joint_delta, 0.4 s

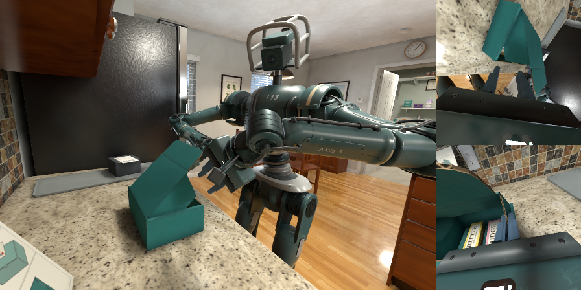R joints 73 32 -106 124 -8 -93 104, 492 -90 1037, 95 -1 -31, -1 -100 0, 2. L joints 67 62 -66 100 118 -65 44, 472 183 1085, 8 -74 -67, 24 -64 73, 36. Torso joints 484. Base. Camera 716 571 1266, -56 -81 -19, -82 56 3

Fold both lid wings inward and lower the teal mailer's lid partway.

R500500500500498501502498 L429413551304751370422500 B500500500
